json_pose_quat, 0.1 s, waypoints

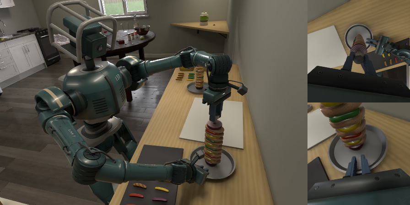R 536 97 21, 11 79 -60, 99 -14 0, 14. L 543 162 262, 0 0 -100, -20 -98 0, 29. Base. Camera 780 -455 704, -58 65 -50, 78 62 -9
{"right": {"position": [0.536, 0.097, 0.021], "rotation": [0.295, -0.674, -0.587, -0.339], "gripper": 0.014}, "left": {"position": [0.543, 0.162, 0.262], "rotation": [0.001, -0.995, 0.098, 0.001], "gripper": 0.029}, "base": [0.000, 0.000, 0.000]}

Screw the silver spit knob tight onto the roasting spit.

{"right": {"position": [0.534, 0.095, 0.012], "rotation": [0.292, -0.677, -0.589, -0.330]}, "left": {"position": [0.544, 0.163, 0.261], "rotation": [0.001, -0.898, 0.440, 0.000], "gripper": 0.026}}
